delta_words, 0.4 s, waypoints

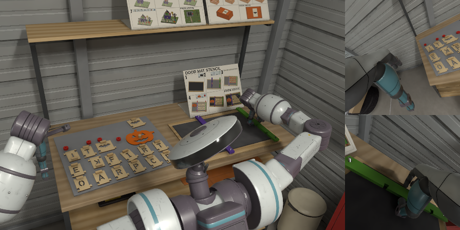R 579 1003 1560, 3 100 1, 91 -3 41, 22, tips 24 29 134, 26 87 135, 9 55 79. L -430 718 795, -1 100 0, 66 0 -75, 119, tips 21 14 152, 30 -130 154, 6 -130 154. Base. Camera 1021, 3 53 85, 100 -6 0

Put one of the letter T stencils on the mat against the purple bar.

R up 2 close 1t500501499i499500501m500499508 L right 0 B500500500
